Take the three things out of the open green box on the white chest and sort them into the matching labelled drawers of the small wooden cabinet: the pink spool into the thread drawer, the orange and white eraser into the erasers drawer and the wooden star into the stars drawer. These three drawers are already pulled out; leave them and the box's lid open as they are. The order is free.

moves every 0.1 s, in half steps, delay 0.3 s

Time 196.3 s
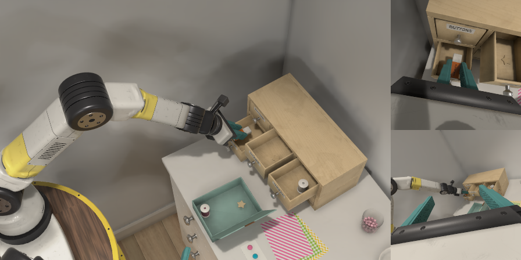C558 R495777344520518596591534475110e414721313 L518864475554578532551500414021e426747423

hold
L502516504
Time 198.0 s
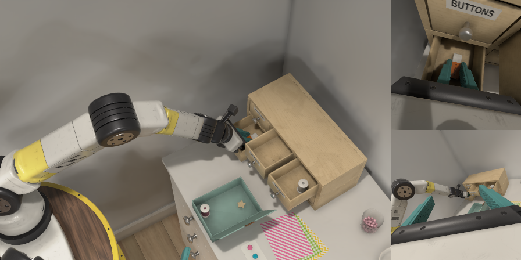C558 R495777344520518596591534475110e414721313 L523880478554578532551500414028e438762422

hold
L492482497
L485462493
L477440486
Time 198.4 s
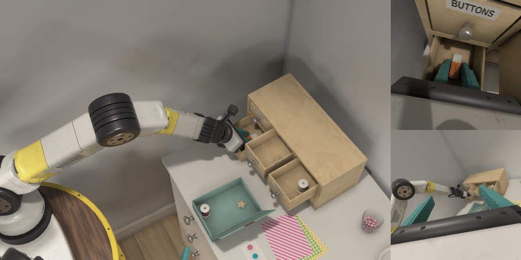C558 R495777344520518596591534475110e414721313 L523880478554578532551500414028e438762422

L468430477500500502500
L458432456497500506500
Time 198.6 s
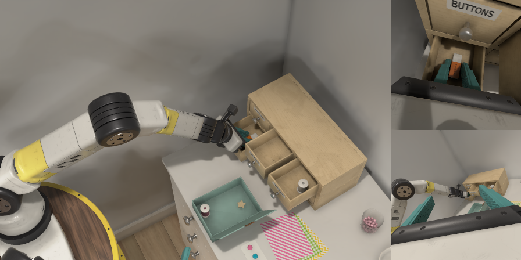C558 R495777344520518596591534475110e414721313 L522878478554578532551500414028e435758421

L448444435495502508500
L441458422495502508500
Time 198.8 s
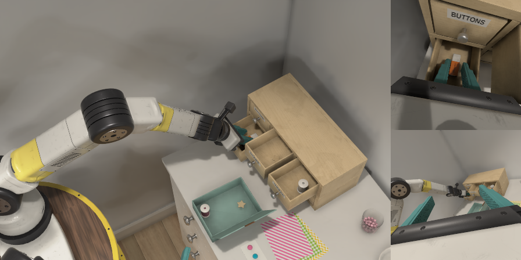C558 R495777344519518597591534476110e414721313 L520871476554578532551500414028e430751421

L437474414495502510500
L438486410495502512500
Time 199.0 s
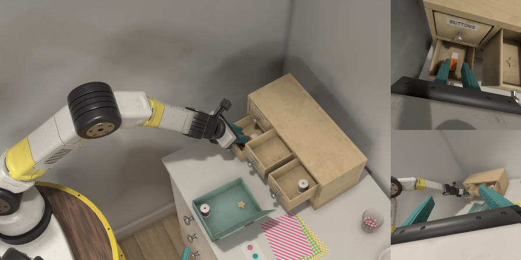C558 R495777344519518597591534476110e414721313 L515863470552579531551500414028e424744419

L440494410495502512515
L440502408493502509500
